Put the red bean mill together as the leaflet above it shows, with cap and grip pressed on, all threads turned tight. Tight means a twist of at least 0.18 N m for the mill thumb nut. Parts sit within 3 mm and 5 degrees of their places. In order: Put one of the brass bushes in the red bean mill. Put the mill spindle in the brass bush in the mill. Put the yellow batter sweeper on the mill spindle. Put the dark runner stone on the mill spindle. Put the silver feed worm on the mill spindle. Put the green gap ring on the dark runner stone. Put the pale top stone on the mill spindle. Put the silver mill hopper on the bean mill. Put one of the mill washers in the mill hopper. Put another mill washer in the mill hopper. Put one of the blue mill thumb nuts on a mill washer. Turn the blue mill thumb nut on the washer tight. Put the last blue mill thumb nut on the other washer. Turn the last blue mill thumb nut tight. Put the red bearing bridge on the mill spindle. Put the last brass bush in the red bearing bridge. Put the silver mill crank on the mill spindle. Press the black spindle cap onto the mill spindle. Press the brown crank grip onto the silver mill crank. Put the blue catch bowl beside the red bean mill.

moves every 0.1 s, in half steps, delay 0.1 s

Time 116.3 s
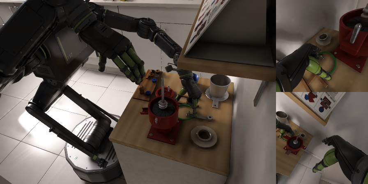C543 R480573355500600500593500464096t515488623i521606624m504606625r487607622l472604602e402561325 L535664397470593476438500578072t515512623i515394624m506456574r490460566l479461560e498609494

L499516502
hold
hold
Lt500495501i500505501
hold
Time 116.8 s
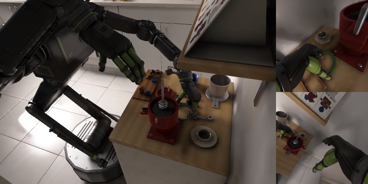C543 R480573355500600500593500464096t515488623i521606624m504606625r487607622l472604602e402561325 L535667397471593476438500578072t515512623i515394624m506456574r490460566l479461560e498611493

Lt500495501i500505501
Lt500495501i500506502
Lt500492502i500509502m500500497r500500497l500500498
hold
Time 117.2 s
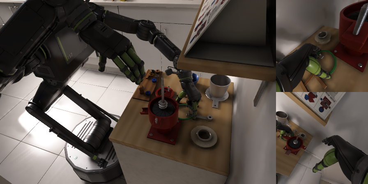C543 R480573355500600500593500464096t515488623i521606624m504606625r487607622l472604602e402561325 L535667397471593476438500578066t515508624i515398625m506456574r490460566l479461560e498611493

Lm500500497r500500497l501500497
Lt499494501i500505501m500500497r500500497
L498502503500500500500m500500497r500500497l500500498
Lm500500497l500500498
